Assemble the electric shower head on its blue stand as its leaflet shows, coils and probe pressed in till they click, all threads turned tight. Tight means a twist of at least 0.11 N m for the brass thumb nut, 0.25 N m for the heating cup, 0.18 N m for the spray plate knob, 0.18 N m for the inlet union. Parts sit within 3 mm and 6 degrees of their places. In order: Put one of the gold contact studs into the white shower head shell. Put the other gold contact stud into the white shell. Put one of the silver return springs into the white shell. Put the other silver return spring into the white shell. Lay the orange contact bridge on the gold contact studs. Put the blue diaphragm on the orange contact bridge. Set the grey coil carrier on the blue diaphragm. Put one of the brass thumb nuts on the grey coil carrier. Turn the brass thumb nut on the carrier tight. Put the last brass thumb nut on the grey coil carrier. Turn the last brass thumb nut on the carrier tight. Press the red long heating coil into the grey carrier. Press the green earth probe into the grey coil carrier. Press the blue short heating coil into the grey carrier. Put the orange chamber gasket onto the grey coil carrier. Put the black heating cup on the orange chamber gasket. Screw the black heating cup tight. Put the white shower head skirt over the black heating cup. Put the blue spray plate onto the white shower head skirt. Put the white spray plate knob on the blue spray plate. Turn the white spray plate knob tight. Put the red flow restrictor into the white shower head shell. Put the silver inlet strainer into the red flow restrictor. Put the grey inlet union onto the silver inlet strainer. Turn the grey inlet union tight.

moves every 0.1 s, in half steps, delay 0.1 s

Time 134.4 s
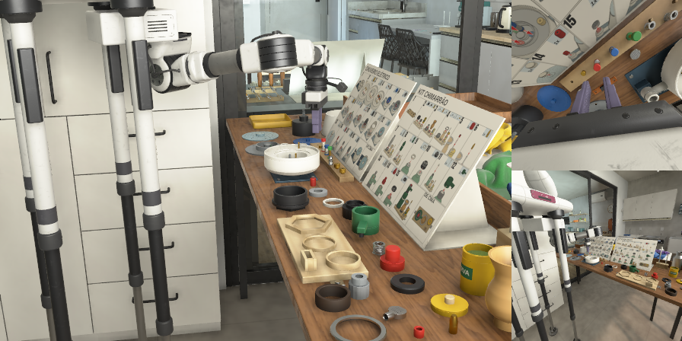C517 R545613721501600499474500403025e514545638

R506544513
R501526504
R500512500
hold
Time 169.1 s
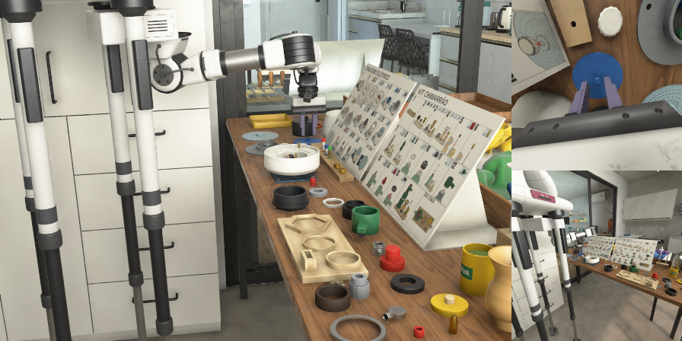C517 R540624757501600500401501487028e525546670

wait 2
R497514501
R497528501498500499500
R497530501
R500522500
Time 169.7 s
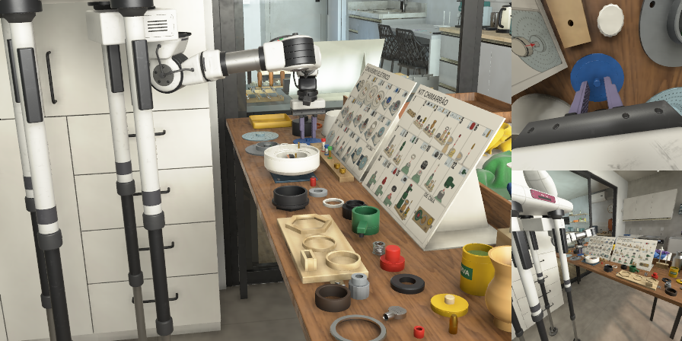C517 R539628757502600499401501487028e525548671

hold
R500504500
hold
R500500500500500500479
hold
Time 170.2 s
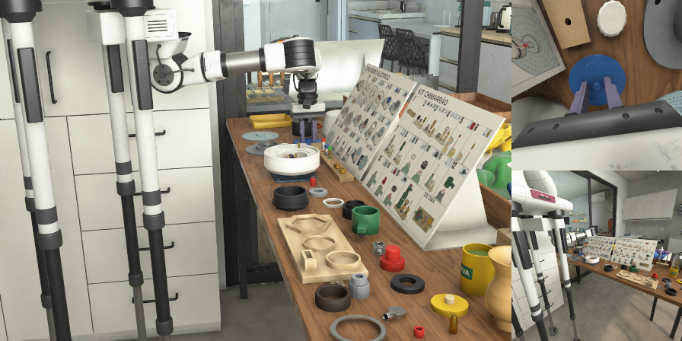C517 R539629757502600499401501487028e525548671

hold
hold
hold
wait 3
R500482500
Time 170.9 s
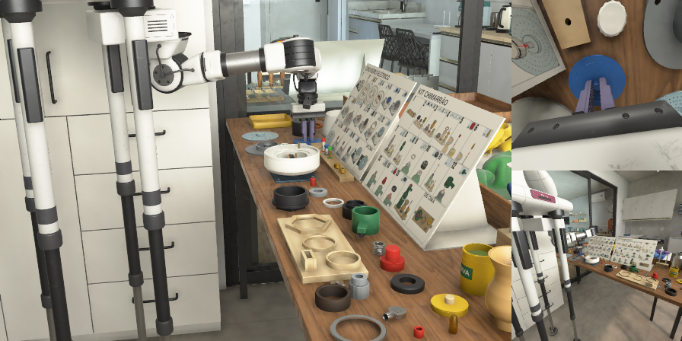C517 R539629757501600499401501488013e525548671

R498464495
R485448471
R470446445
R460452420
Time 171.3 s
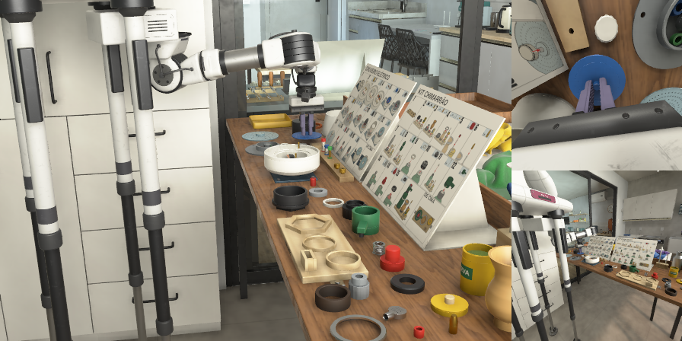C517 R537621752502600499401502487013e523542664

R454464406
R458472396
R468474391
R475476390
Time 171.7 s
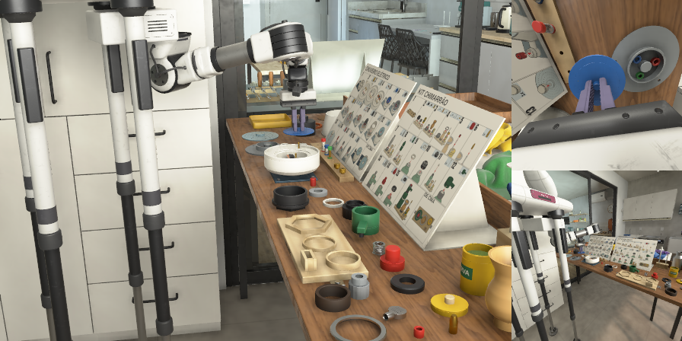C517 R529614732502600499401502487013e515536644

R477476388
R479474389e425490400
R481474390e416492401
R483476390
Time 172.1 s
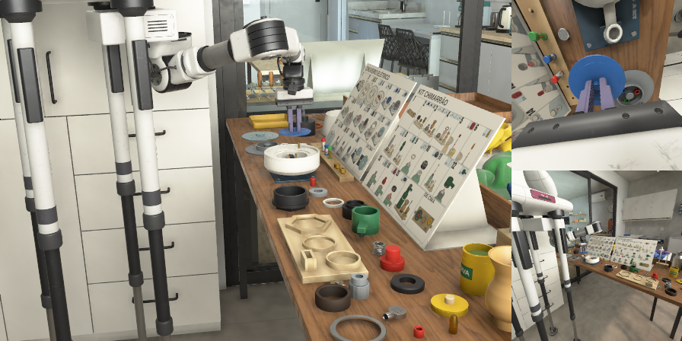C517 R524609706502600499401502487013e500533623

R486478389
R486486387
R489492386
R489496386
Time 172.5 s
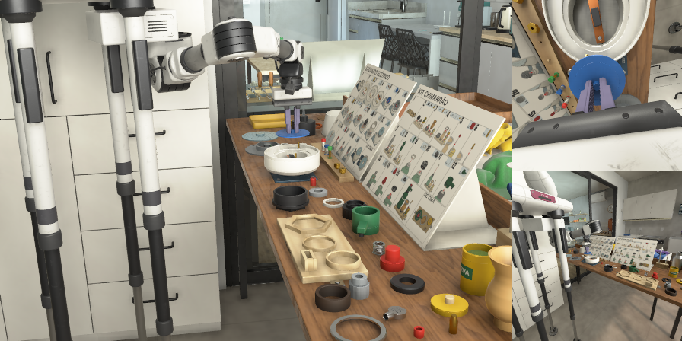C517 R522606686501600499401501487013e479532607

R492500389500500500500
R493520411
R494538439
R498536470
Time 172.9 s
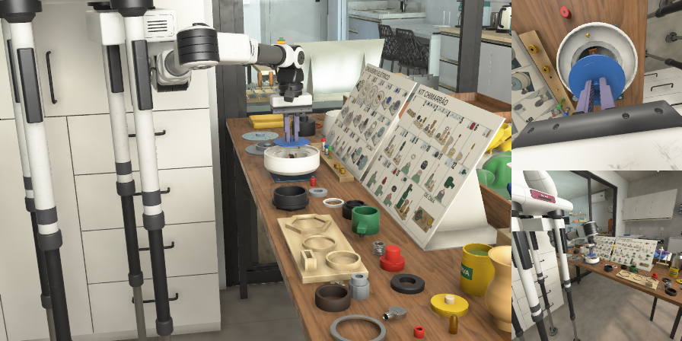C517 R521609667501600499401501487013e463535599

R500524489
R500512500
hold
hold
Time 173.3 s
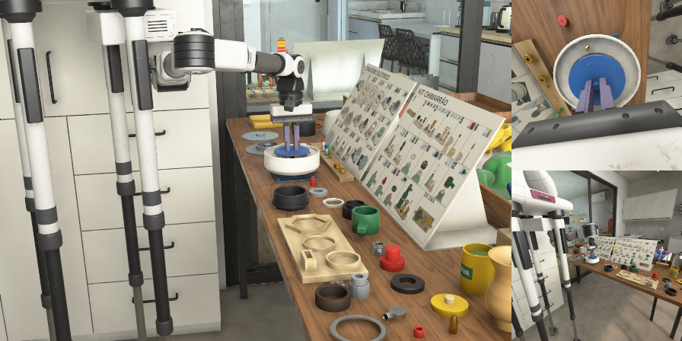C517 R521613666501600499401501487013e462537598

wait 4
R500502500
R501504498
R501508498
R500508500
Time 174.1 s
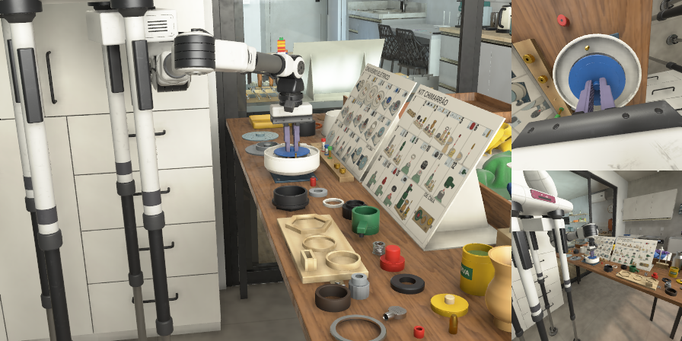C517 R521614666501600499401501487013e462537598

R500508500
R500508500
R500506500
hold
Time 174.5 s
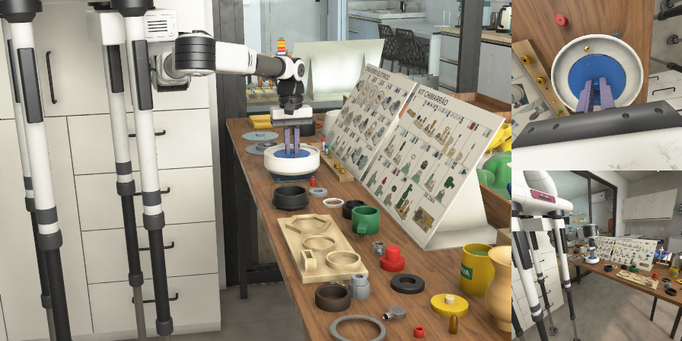C517 R521615666501600499401501487013e463538598

hold
R500500500502500501510
R500500500502500501509
R500500500500500500500
hold
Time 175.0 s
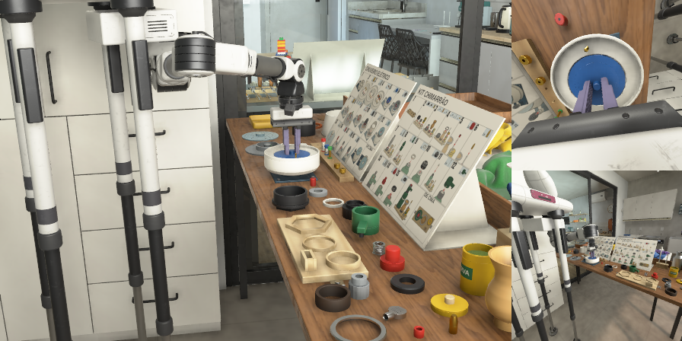C517 R521615666501600499401501487022e463538598

hold
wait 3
R500484500
R498466506
R493458533
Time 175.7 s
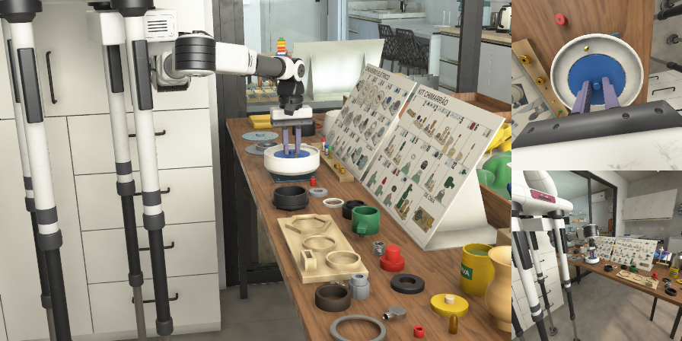C517 R521613666501600499401501487022e462537598

R486462565500500500540
R479478590500500500540
R477492602500500500540
R475504608502500501540
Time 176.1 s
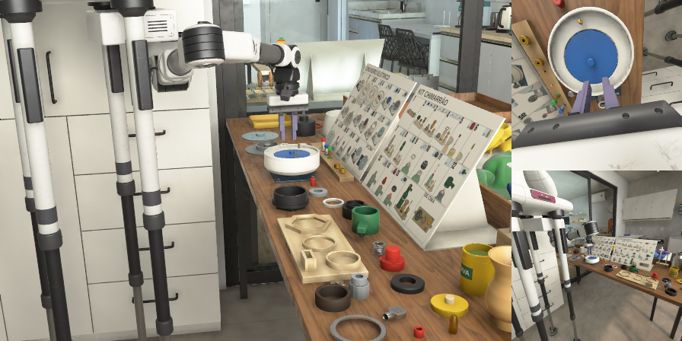C517 R517607680501600499401501487022e474532604

R475510608502500501540
R476518606500500500540
R476522606500500500533
R476526606
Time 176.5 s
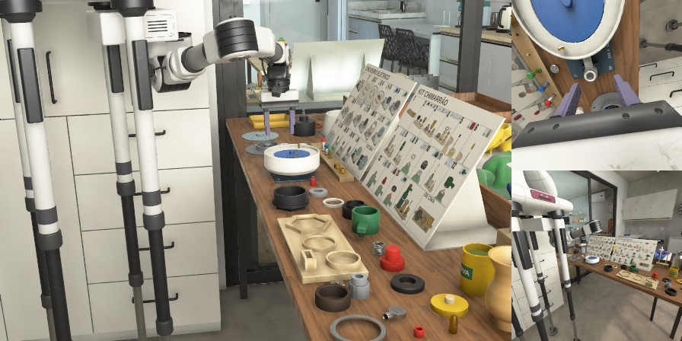C517 R512610701502600499401502487062e494531618

R477528604
R477530604
R476532600
R481534586
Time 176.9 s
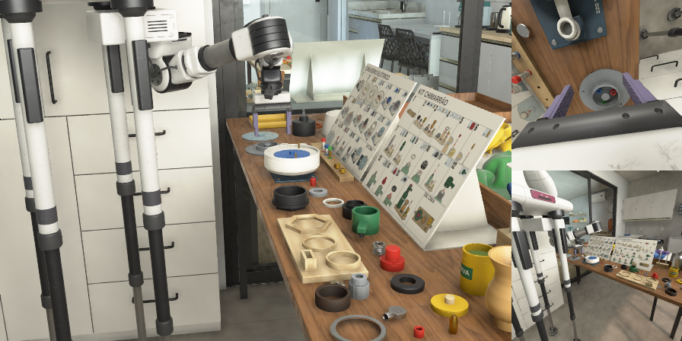C517 R507615723502600499401502487090e511533639

R486532565
R491526539
R496518518
hold
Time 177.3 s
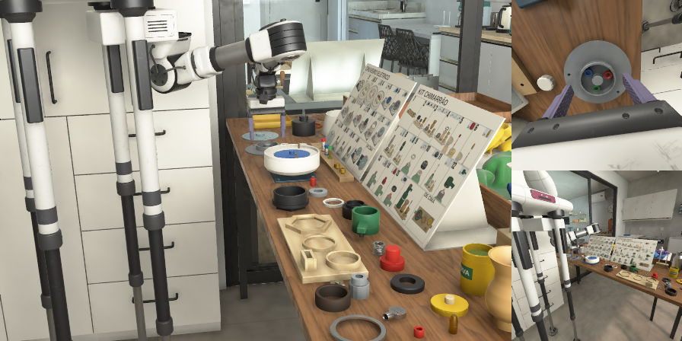C517 R504622735502600500401502487090e517537650

R500502500
hold
hold
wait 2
R500500500499500502500
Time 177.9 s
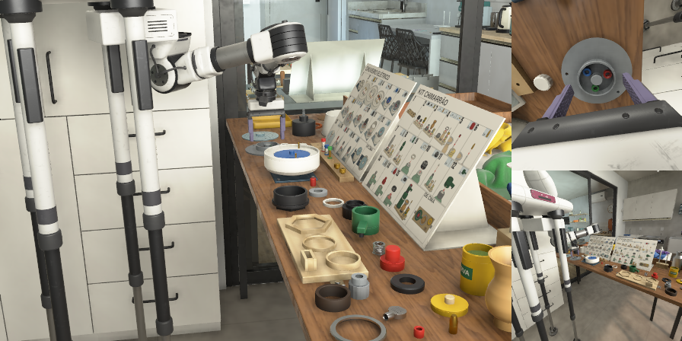C517 R504622735502600500401502487090e518537649

hold
hold
hold
R500512500
R499524502
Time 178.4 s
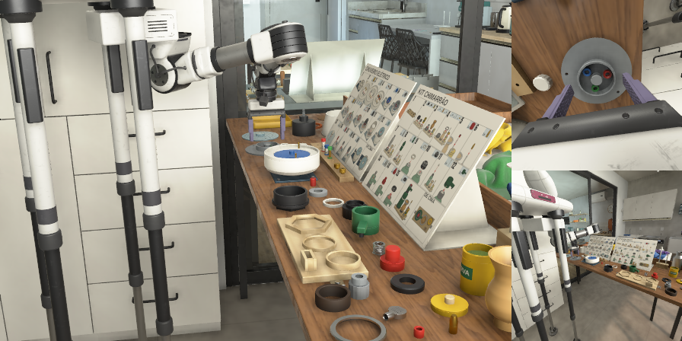C517 R504622735501600500401501487090e518538650

R499530502
R500526500
R501520498
R500514500
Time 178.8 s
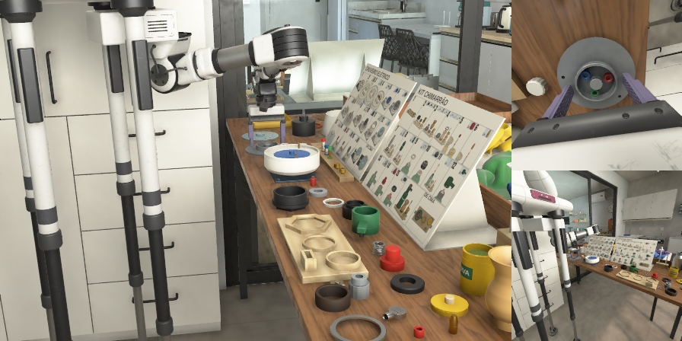C517 R504628735501600499401501487090e519541651

hold
hold
R500500500
R500500500500500500475
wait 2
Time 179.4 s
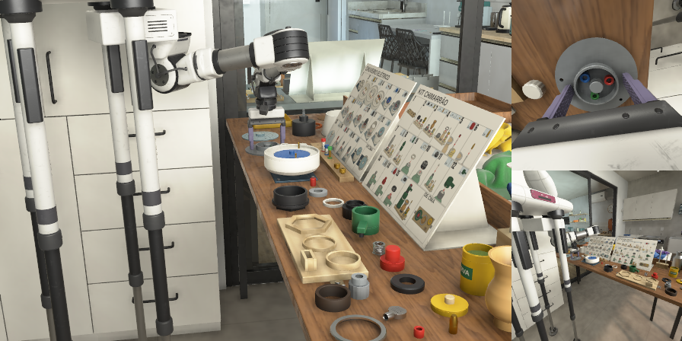C517 R504629735501600500401501488090e519541651

hold
hold
hold
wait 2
R501484498
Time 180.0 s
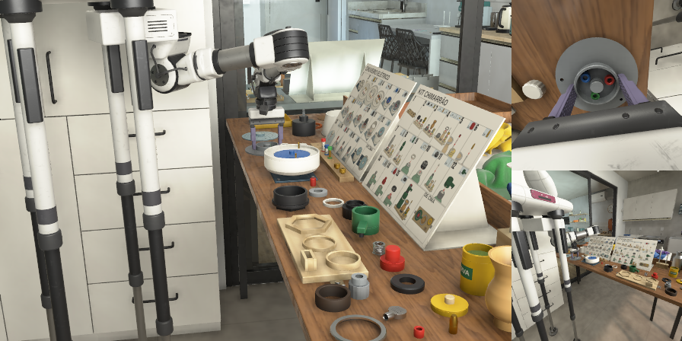C517 R504629735501600500401501488075e519541651

R503464492500504500500
R509446469500516500500
R513440445500528500500
R516438429500536500500
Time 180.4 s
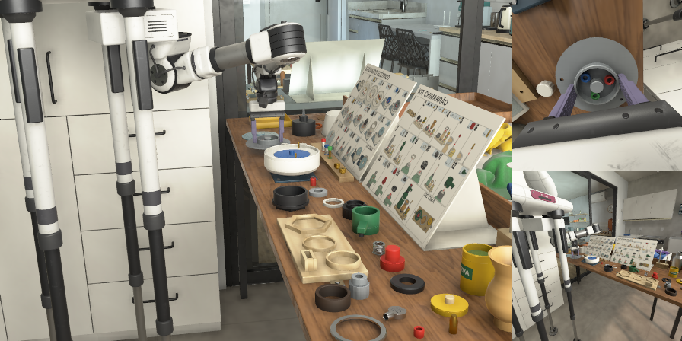C517 R506620729501600500400501498075e514535643

R518442424500538500500
R518452424500538500500
R518464424500540500500e436504421
R518474424498540499500e441528420
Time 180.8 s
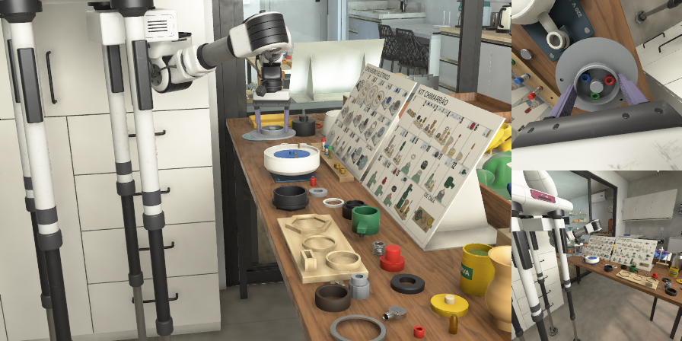C517 R509610714501600500403501525075e501530626

R517480421500540500500e435524426
R519482422500538500500
R519484422500540500500
R518490424498540499500
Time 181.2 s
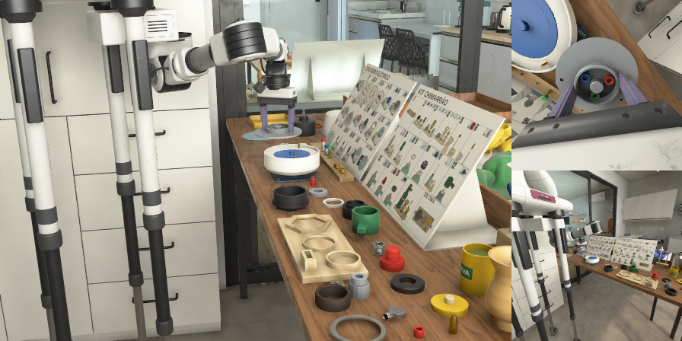C517 R513606698501600500414501551075e487532612

R518494424498540499500
R518494424500538500500
R517496421500538500500
R517498421500540500500
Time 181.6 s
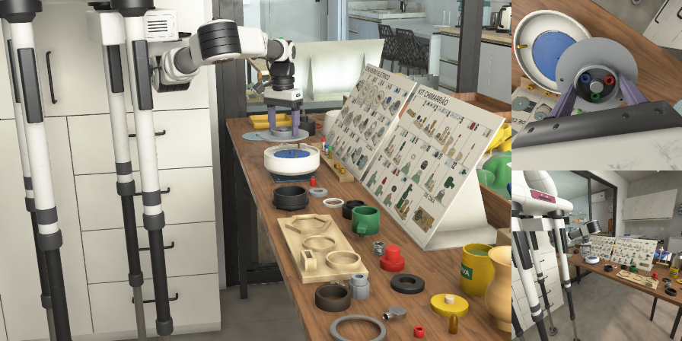C517 R517605682501600500431501572075e472532604

R518498424498540499500
R517502434500534500500
R513506445500528500500
R508512465500518500500
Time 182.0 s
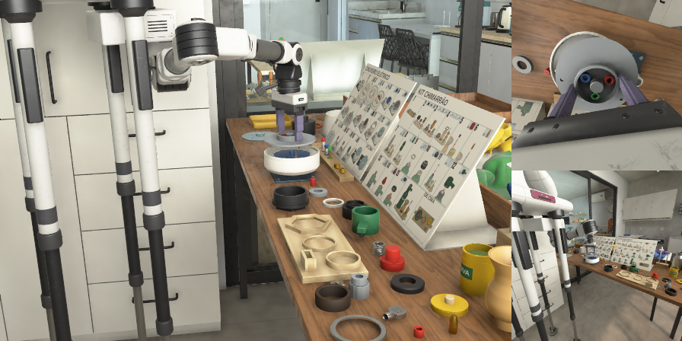C517 R520605668501600500451501587075e462532600

R503512484
R501508496
hold
hold
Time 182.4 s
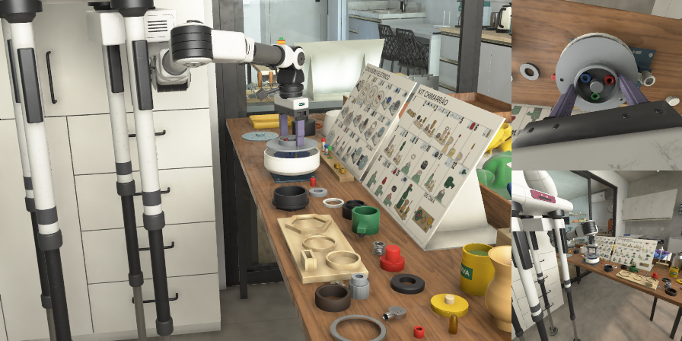C517 R521607666501600499454501589075e461532599

R500500500
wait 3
R498502499
R498506499500502500500
R497508501
R499510502
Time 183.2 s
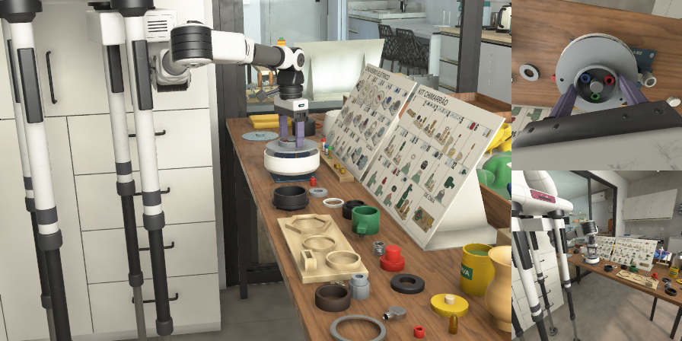C517 R520608666501600499455501589075e461533599

R500510500
R500510500
R500510500
R500510500
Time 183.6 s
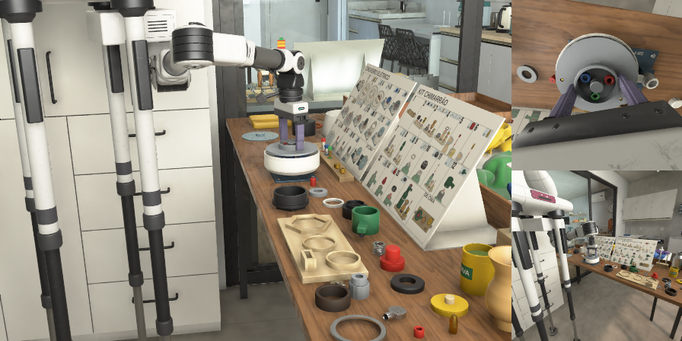C517 R520611666501600499454501589075e462534599

R500510500
R499510502
R499510502
R500508500
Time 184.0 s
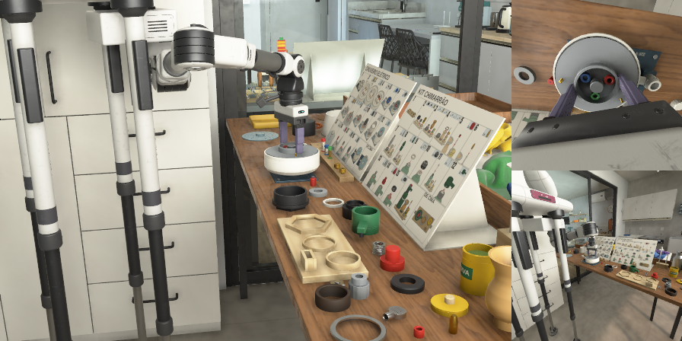C517 R520613666501600499455501589075e462535599

R500506500
hold
R500502500
hold
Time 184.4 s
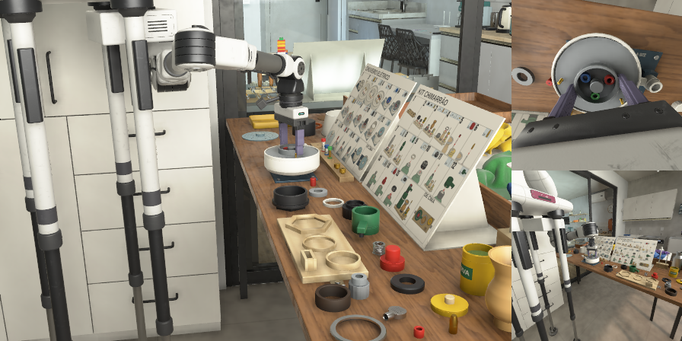C517 R520614666501600499455501589075e463535599

R500500500498500499500
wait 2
R500502500500500500510
R500502500500500500508
hold
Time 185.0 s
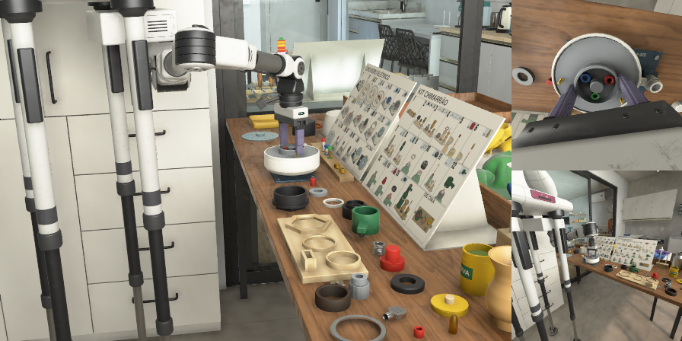C517 R520614666501600499455501589075e463535599

hold
hold
hold
hold
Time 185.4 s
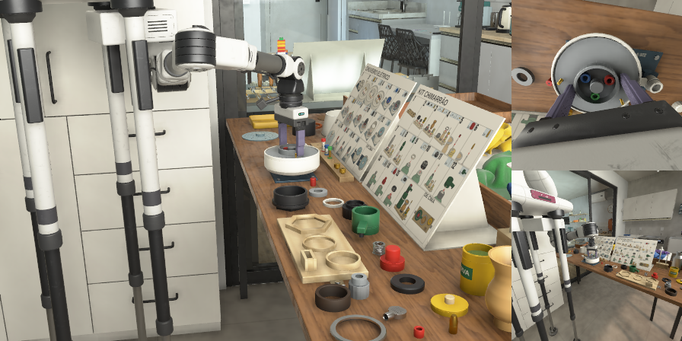C517 R520614666501600499455501589083e463535599

hold
R503482499
R507468498500496500500
R530464498500486500500
R555472500500474500460
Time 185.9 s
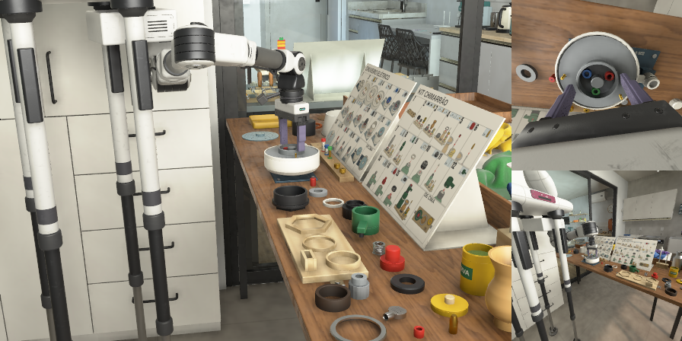C517 R523609666501600499451502587083e463533600

R574484500500466500460
R578496500500464500460
R579504498500462500500
R581508498500462500460
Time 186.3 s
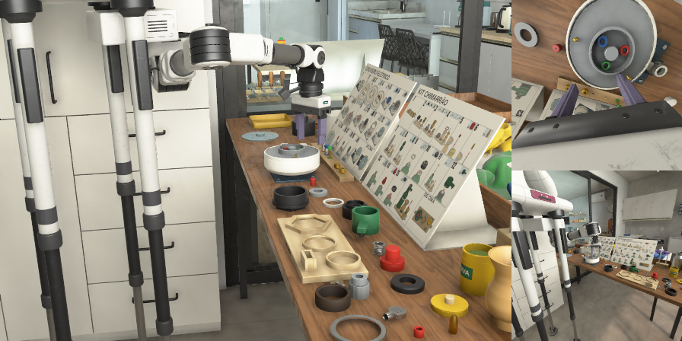C517 R538607666500600499431501572056e474536603

R579518498499464497500
R572534500499466497500
R547550499501478498500
R522560499500490500500
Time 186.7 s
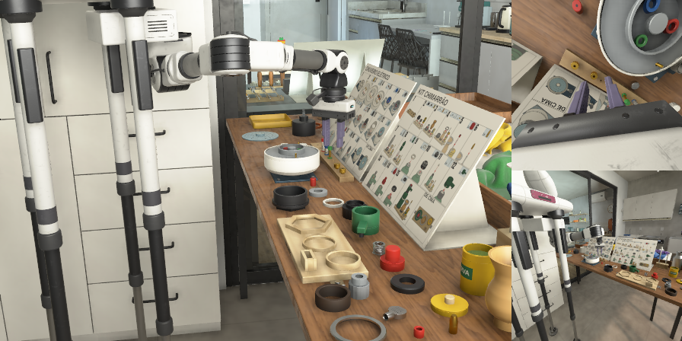C517 R552613666501600499416501555031e484542607

R504548499
R499528502
R500510500
hold
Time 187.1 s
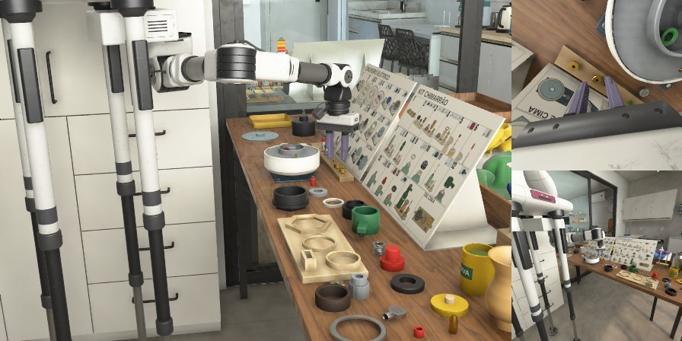C517 R553620666501600499416501554031e485545608

hold
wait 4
R499516502500498500500
R499528502
R499532502
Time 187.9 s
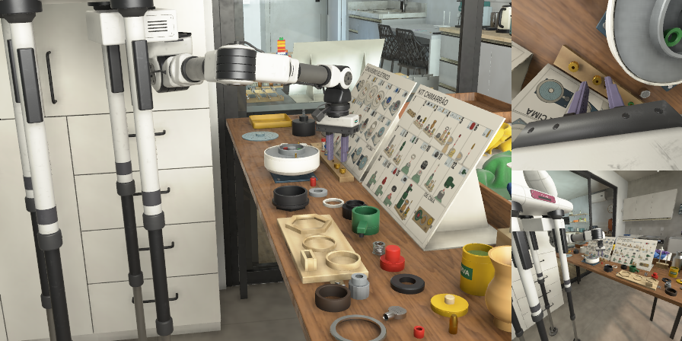C517 R553623666501600499416501554031e486547608

R500522500
hold
R500504500
hold
